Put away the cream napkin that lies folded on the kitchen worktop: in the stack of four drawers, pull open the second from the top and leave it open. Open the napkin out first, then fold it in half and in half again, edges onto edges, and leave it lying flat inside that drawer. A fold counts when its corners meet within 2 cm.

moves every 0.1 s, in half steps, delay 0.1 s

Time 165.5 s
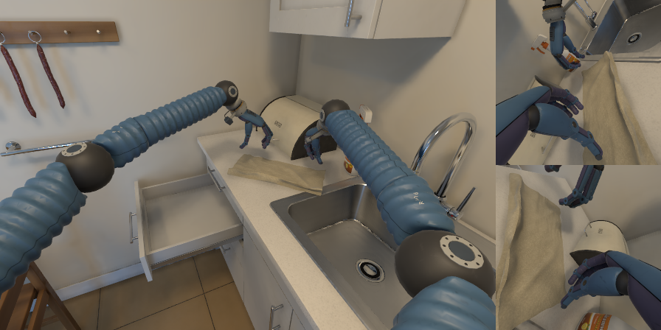C530 R568609453524597508466501594023t515521644i523558642m506559642r489559638e571575306 L507604469499599514401500490075t515504642i523414642m506414642r489413637e407568369

R501496496502500499500t500504500m500499500
Rt500505500i500499500
Rt500501500i501501500
Rt500501500 Lt500498500i500502500m500502500r500502500
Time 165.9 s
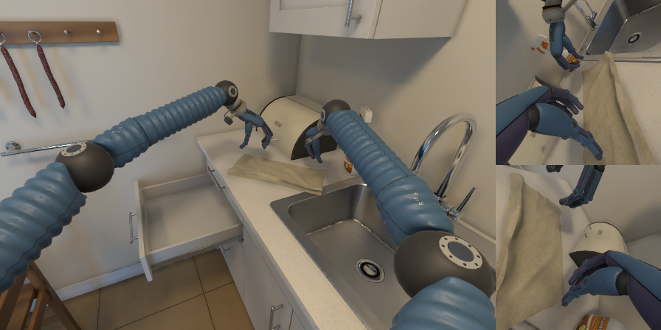C530 R568609454524597509465500594019t515524644i522558642m506558642r489559638e571575306 L507604469499599514401500490075t515504642i523414642m506414642r489413637e407568369

R497496499i500501500 L499498496498496501500t500495501i500505500m500505500r500505500
L497500499498490501500t500492501i500509500m500508500r500508500
R499496496 L496506499498482501500t500490501i500510500m500510500r500510500
L492510501498476501500t500489501i500511500m500511500r500511500
